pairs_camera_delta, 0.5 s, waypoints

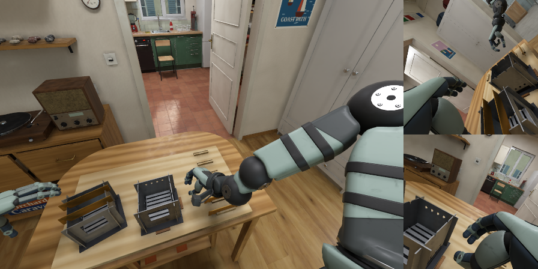R -40 174 533, -49 66 57, -26 -73 63, 22, tips 13 22 104, 19 57 105, 5 57 105, -8 34 55. L -413 197 407, 29 51 81, -64 73 -24, 81, tips 13 22 96, 18 -101 97, 3 -102 98, -10 -102 95. Base. Camera 644, 0 -77 -63

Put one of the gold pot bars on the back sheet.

R: position x=+100 y=+11 z=+61 rotation rx=-1.6 ry=+4.6 rz=-3.7 thumb thumb_x=+0 thumb_y=+0 thumb_z=+0 index index_x=+0 index_y=+0 index_z=+0 middle middle_x=+0 middle_y=+0 middle_z=+0 ring ring_x=+0 ring_y=+0 ring_z=+0 | L: position x=+0 y=+0 z=-1 thumb thumb_x=+0 thumb_y=+0 thumb_z=+0 index index_x=+0 index_y=+0 index_z=+0 middle middle_x=+0 middle_y=+0 middle_z=-1 ring ring_x=+0 ring_y=+0 ring_z=+0 | base forward=+0 left=+0 turn_left=+0.0
